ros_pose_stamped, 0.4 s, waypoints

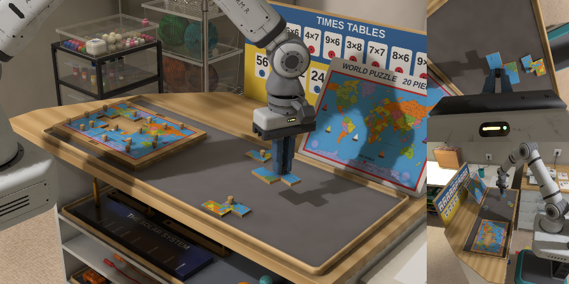R 493 -369 92, 0 0 -100, -93 36 0, 10. Base. Camera -355 -1034 667, 63 64 -44, 71 -71 0
pose: {position: {x: 0.4931, y: -0.3691, z: 0.0922}, orientation: {x: -0.567, y: 0.824, z: 0.001, w: 0.000}}
gripper: {position: 0.0104}
base: {forward: 0.0000, left: 0.0000, turn_left: 0.000}

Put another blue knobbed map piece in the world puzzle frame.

pose: {position: {x: 0.4900, y: -0.2814, z: 0.1073}, orientation: {x: -0.359, y: 0.933, z: 0.005, w: -0.001}}
gripper: {position: 0.0065}
